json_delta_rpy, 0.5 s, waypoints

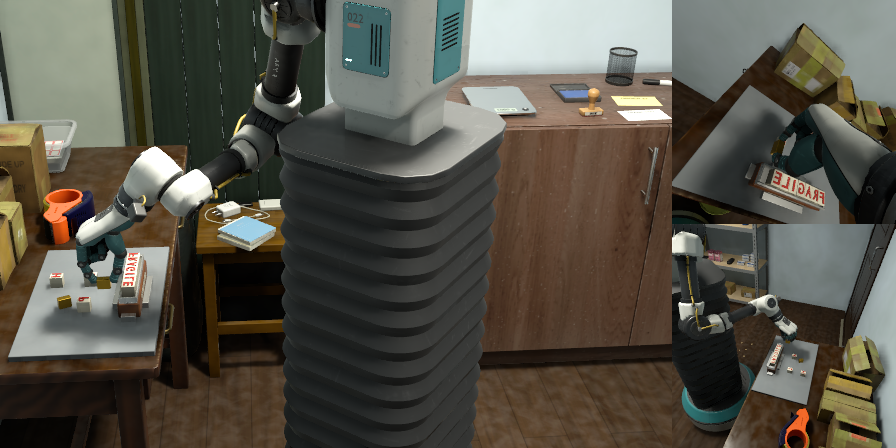R 312 -395 853, 1 0 -100, 60 -80 0, 11, tips 15 28 124, 16 63 126, 7 45 64, -10 42 57, -22 42 51. Base. Camera 1288 748 1712, -74 -49 -46, -56 83 1

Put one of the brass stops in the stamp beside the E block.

{"arm": {"position": {"x": -32.6, "y": 25.6, "z": -5.5}, "rotation": {"roll": 0.0, "pitch": 0.1, "yaw": 1.7}, "grip": 0.00, "thumb": {"thumb_x": 0.9, "thumb_y": 6.6, "thumb_z": -2.2}, "index": {"index_x": 0.5, "index_y": -5.5, "index_z": -2.2}, "middle": {"middle_x": 0.0, "middle_y": -1.0, "middle_z": 4.2}, "ring": {"ring_x": -0.2, "ring_y": -0.8, "ring_z": 3.2}, "little": {"little_x": 1.1, "little_y": -1.0, "little_z": 3.2}}, "base": {"forward": 0.0, "left": 0.2, "turn_left": 0.0}}
